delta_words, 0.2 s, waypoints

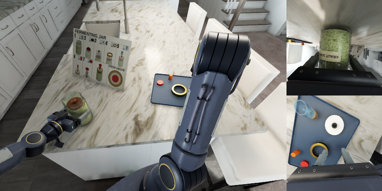R 284 510 519, -1 100 0, 34 0 -94, 48. L -315 538 386, 29 34 90, -95 0 31, 94. Base. Head -34 48. Camera 619, 0 75 67, 100 0 0

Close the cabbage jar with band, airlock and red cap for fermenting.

R right 52 down 21 away 12 tipright 1 L right 1 away 1 tipaway 0 close 9 B500500500 E501500
